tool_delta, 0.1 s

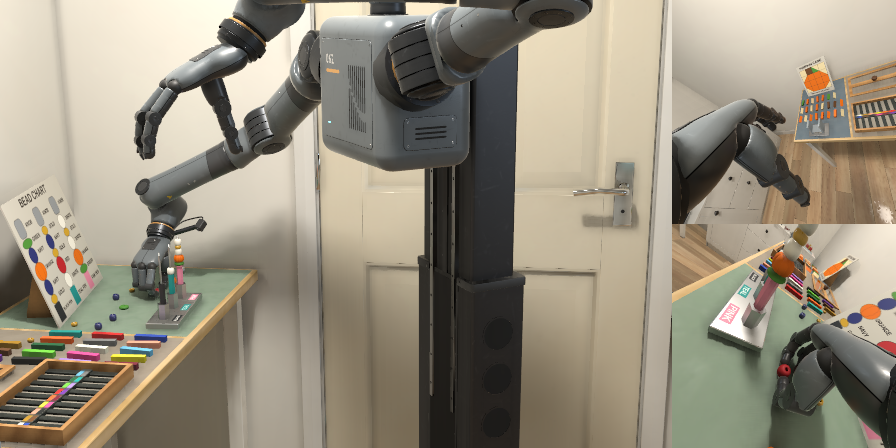R -431 639 1987, 0 100 -6, -34 -6 -94, 7, tips 17 29 108, 25 60 109, 6 44 74, -13 40 66. L -192 169 1155, -6 100 -1, 92 6 38, 96, tips 17 13 122, 29 -106 123, 6 -107 125, -18 -107 121. Base. Camera 639, -1 23 97, 100 2 0

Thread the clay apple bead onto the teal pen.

R500500500500500500495t501504498i500496498m500500497r500500497 L500500500 B500500500
